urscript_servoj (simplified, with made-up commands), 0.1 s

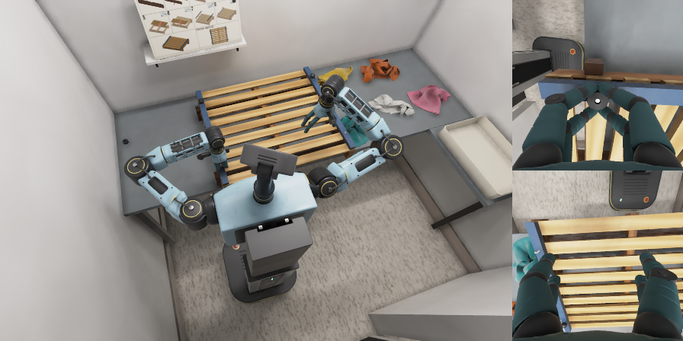R joints 145 80 -116 117 -69 111 128, 362 -351 315, 0 0 -100, 0 100 0, 112, tips 19 -66 131, 19 66 131, -19 66 131, -19 -66 131. L joints 89 43 -87 125 91 -93 -93, 363 106 158, 0 0 -100, 100 9 0, 0, tips 19 8 130, 19 -8 131, -19 -7 130, -19 8 130. Torso joints 680. Base. Camera -266 125 1245, 45 -14 -88, -26 -96 2
right: servoj([2.5227, 1.4021, -2.0244, 2.0355, -1.2103, 1.9299, 2.2353])
right: rq_move(0)
right: set_thumb([0.019, -0.066, 0.131])
right: set_index([0.019, 0.066, 0.131])
right: set_middle([-0.019, 0.066, 0.131])
right: set_ring([-0.019, -0.066, 0.131])
left: servoj([1.5462, 0.7558, -1.5099, 2.1800, 1.5833, -1.6172, -1.6247])
left: rq_move(255)
left: set_thumb([0.019, 0.008, 0.130])
left: set_index([0.019, -0.008, 0.131])
left: set_middle([-0.019, -0.007, 0.130])
left: set_ring([-0.019, 0.008, 0.130])
set_torso([0.680])
set_base([0.000, 0.000, 0.0000])

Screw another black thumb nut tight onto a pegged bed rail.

left: servoj([1.5517, 0.7617, -1.5125, 2.1887, 1.5811, -1.6125, -2.2501])
left: set_thumb([0.018, 0.008, 0.130])
left: set_index([0.019, -0.007, 0.130])
left: set_ring([-0.019, 0.007, 0.130])
set_base([0.000, 0.000, 0.0001])
